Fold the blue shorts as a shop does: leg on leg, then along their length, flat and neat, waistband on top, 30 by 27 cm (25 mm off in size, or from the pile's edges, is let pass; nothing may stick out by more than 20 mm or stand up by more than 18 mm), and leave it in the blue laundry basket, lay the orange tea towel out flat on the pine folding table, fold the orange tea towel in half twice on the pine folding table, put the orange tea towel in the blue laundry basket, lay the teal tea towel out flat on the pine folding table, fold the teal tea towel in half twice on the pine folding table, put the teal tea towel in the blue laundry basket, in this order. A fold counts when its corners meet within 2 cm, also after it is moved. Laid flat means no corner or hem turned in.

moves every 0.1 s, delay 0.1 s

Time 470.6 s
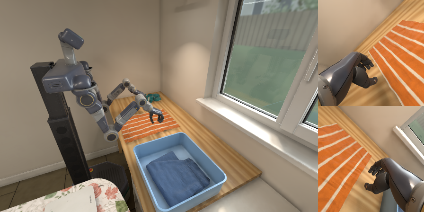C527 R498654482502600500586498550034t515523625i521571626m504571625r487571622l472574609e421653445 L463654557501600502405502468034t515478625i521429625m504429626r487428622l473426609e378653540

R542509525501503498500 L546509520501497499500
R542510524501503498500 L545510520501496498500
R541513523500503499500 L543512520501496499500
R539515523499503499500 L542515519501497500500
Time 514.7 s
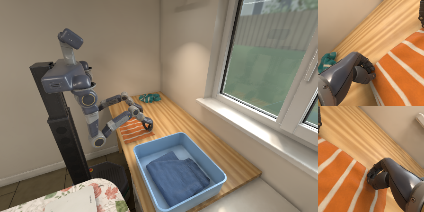C527 R474681494496600502588503548000t516540624i521555625m504555624r487551622l472553609e399657434 L451681545498600496406497465006t515463624i521442626m504443626r488442622l472440609e355657530

R497477504t500497501i500502501m500503501r500507500l500505500 L492479495i500501500m500498500
R495485507i500501500l500506500 L482485489m500502498
R492490512l500506500 L472491483m500504498
R491494516 L466494480t500501500
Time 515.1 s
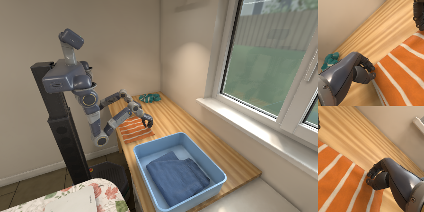C527 R473674496495600501588503548006t515536625i521557625m504557625r487557622l472558609e402657436 L446674542498600496406497465007t515463624i521442626m504440626r488442622l472440609e351657528

R491497517 L466497480
R492499516 L469499480
R492500514 L470501481
R492502514 L470502482
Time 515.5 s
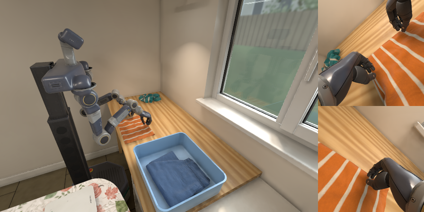C527 R470673504495600501588504548007t515536625i521557625m504558625r487558622l472560609e404657438 L431673533498600496406497465007t515464624i521443626m504442625r488442622l472440609e335655525

R492504514 L471504483
R493505513 L473505484
R496503508 L483504490
hold
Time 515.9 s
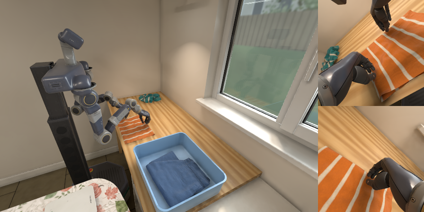C527 R467674510495600501588504548007t515536625i521557625m504558625r487558622l472560609e405657440 L419674526498600496406497465007t515464624i521443626m504442625r488442622l472440609e322650524

hold
hold
R499500499
hold
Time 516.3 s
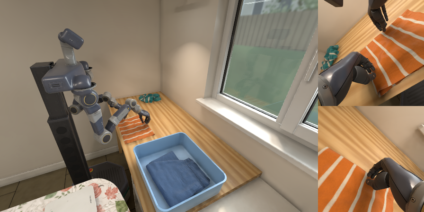C527 R467675510495600501588504548007t515536625i521557625m504558625r487558622l472560609e405657440 L419675526498600496406497465007t515464624i521443626m504442625r488442622l472440609e322650524

R498500499
R498500498 L499500499
hold
L499500499
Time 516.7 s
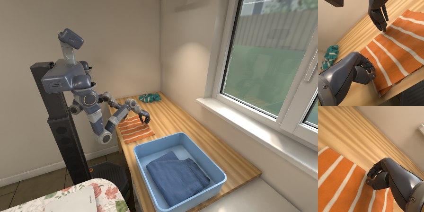C527 R467675510495600501588503548007t515536625i521557625m504558625r487558622l472560609e405657439 L419675526498600496406496465007t515464624i521443626m504442625r488442622l472440609e322650524

L499500499
R499499500
R499503500 L499503499
R499509500 L499510499
R499514500 L499515500
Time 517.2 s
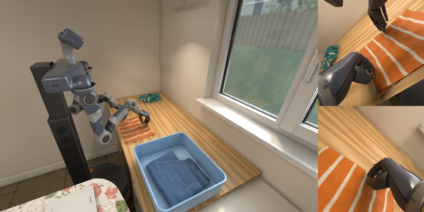C527 R467676510495600501588504548007t515536625i521557625m504558625r487558622l472560609e404657439 L419677526498600496406496465007t515464624i521443626m504442625r488442622l472440609e321649524

R499515500 L499515500
R499515500 L499515499
R499515499 L500516499
R499513499 L499515499i500499500
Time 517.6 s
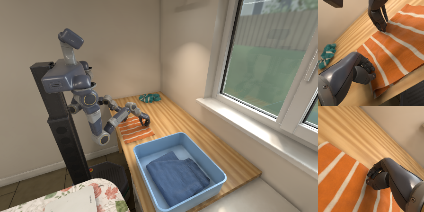C527 R467682510496600502588502548006t515536625i521556625m504557625r487558622l472560609e403657437 L419682526499600496406498465006t515465625i521445625m504444624r488442622l472440609e319648523

L498512499t500498500
R499510499i501501501 L498509500i500498500m500498501
R499508499 L499507500i500498500
R499507499t500501500i501502501 L499506500m501498502
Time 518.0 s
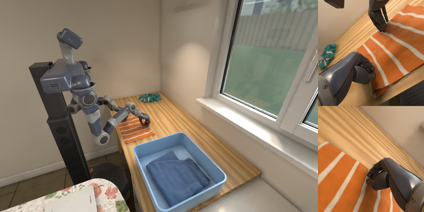C527 R467682510496600502588502548006t515536625i521556625m504557625r487558622l472560609e403657437 L419681526499600496406498465006t515464625i521443625m504443624r488442622l472440609e319648523

R499506499
Rm499502501 L499505500
R499505499i500503500 Li501498501m500497502
Rt499501499 L499504499
R499504499
Ri500503501m500502502 L499505499i500499501
hold
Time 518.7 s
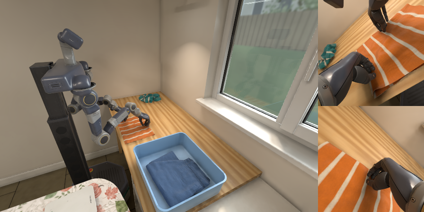C527 R467681510496600502588503548006t515537624i521557625m504557625r487558622l472560609e403657437 L419681526499600496406497465006t515464625i521443625m504444625r488442622l472440609e319648523

Lm499496503
Lt499499499
hold
R500499498t500490501i500512501m500513502r500508500l500508500 L498500499t499507499i500490500m499487502r500493500l500493500
R499489498t500485500i500521500m500520501r501511499l500512500 L498490500t500517499i499482499m500479501r500489499l501489501
R500482499500498500500m501522500 L500482500500501500500t500515500i499481499m500477500l500490501
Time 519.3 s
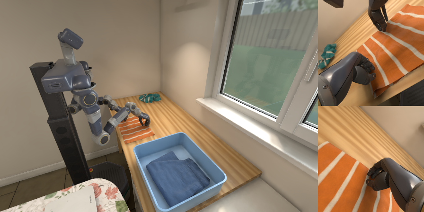C527 R467680510495600501588503548024t514529624i521568626m504567627r487564622l472566609e403657438 L418680526498600496406497465021t514470624i521435626m503433627r488436622l473434609e319649524

R500481500500496500500i500506499m500509499r500509500l501509500 L500481499500504500500i500492500m500490499r500491500l500491500
R499483501500493500500i500498500m500499499 L499484499500508500500m500501499
R499486503500489500500i500496500m500495499l500503500 L499486500500511499500i501503501m500506500
R499488505501486499500i500497500r500501500 L500487501500514499500i500502500
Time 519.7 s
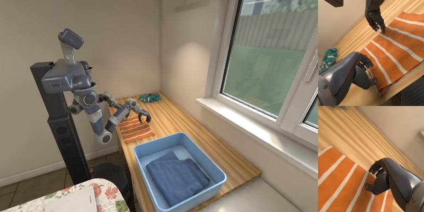C527 R467672511495600501582503557038t514522624i521574625m504575625r487573622l473575609e406657440 L419672526498600496403497475038t514479624i521426626m504426625r487427622l472425609e322650524

R499488508501484499500m500498500 L500488502501516500500
R499488512500483499500 L501489503501516499500
R498489515500483499500 L501490504500517499500
R497490518500483499500 L501490505500517500500
